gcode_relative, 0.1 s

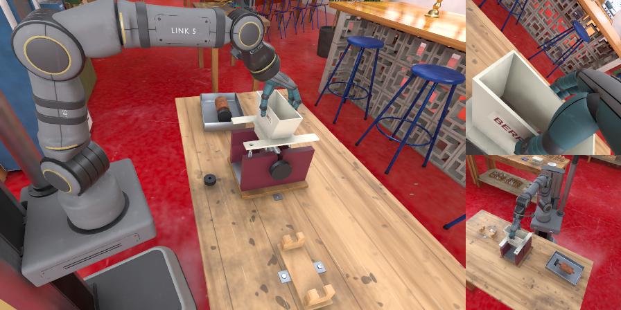R 522 -108 217, 0 0 -100, 97 -25 0, 53, tips 12 4 105, 17 69 105, 3 70 105. Camera 154 -511 516, 40 65 -64, 87 -49 4

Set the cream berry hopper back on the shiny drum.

G91 G1 X0.0 Y0.0 Z0.0 A0.0 B0.0 C0.0 S37.9
